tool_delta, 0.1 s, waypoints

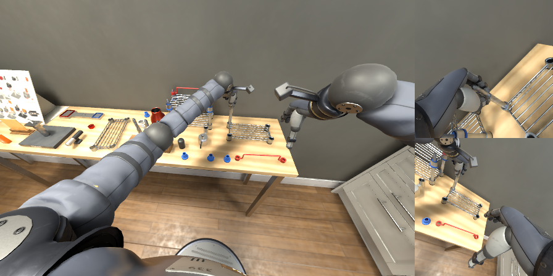R 249 304 309, 0 100 0, 24 0 97, 96, tips 15 -12 123, 21 106 124, 4 106 125, -13 107 122, -28 104 102. L 126 421 615, 8 99 9, -36 11 -93, 2, tips 15 -40 124, 24 -60 126, 6 -54 125, -10 -43 56, -22 -42 51. Camera 574, 0 74 68, 100 0 0

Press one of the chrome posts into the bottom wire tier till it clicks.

R500500500 L498501526502500500498t502491498i498509497m500499501r500500500l500500500
